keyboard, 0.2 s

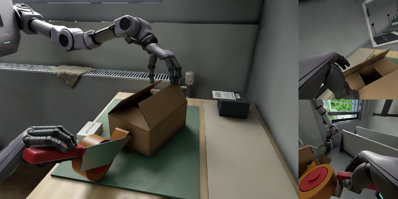R -181 299 364, 91 34 22, 22 -87 44, 16, tips 15 30 124, 22 60 125, 5 60 125, -12 60 121, -30 58 109. L 46 259 697, 4 95 -31, -80 22 56, 75, tips 15 -2 125, 25 -92 126, 5 -92 125, -15 -93 122, -38 -92 108. Base. Camera 1182, 0 44 90, 100 0 0

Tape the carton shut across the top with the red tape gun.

R> x15 L> a1 f18 w1 j1 x4 thumb 0 2 -1 index 0 -1 -1
